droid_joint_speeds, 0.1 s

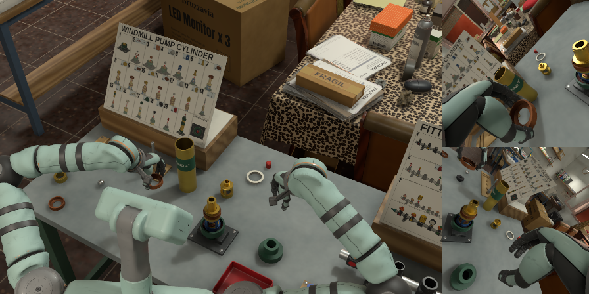R joints 110 117 -50 125 144 -94 52, 419 -303 240, 0 0 -100, 94 35 0, 33, tips 13 17 104, 20 62 106, 5 62 105. L joints 130 63 -73 117 116 -92 91, 503 45 193, 0 1 -100, -92 39 0, 44, tips 13 -11 105, 20 -68 105, 5 -67 105. Torso joints 101. Base. Camera -414 -245 1214, 72 8 -69, 10 -100 -1

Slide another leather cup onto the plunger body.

[0.00, -0.01, 0.00, 0.00, 0.00, 0.00, 0.01, 0.59, 0.000, 0.000, 0.000, 0.000, 0.000, 0.000, 0.000, 0.000, 0.000, 0.29, -0.79, -0.02, -0.50, 0.07, -0.04, 0.12, 0.64, 0.000, 0.000, 0.000, 0.000, 0.000, 0.000, 0.000, 0.000, 0.000, 0.000, 0.000, 0.000, 0.00]
